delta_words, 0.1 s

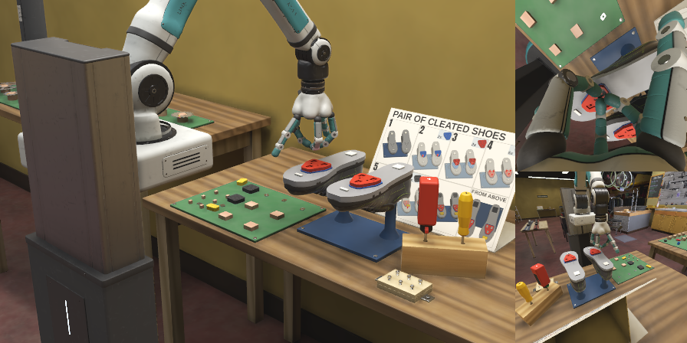R 131 589 1752, 0 100 1, 74 1 -67, 10, tips 0 -13 132, 104 -34 136, 8 11 132, -8 10 132, -104 -34 137. Base. Camera 809, -1 35 94, 100 2 0

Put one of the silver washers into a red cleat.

R right 21 down 3 near 36 tipnear 1 cw 3 close 2t500501500i500500500m500500499r501500499l500500500 B500500500
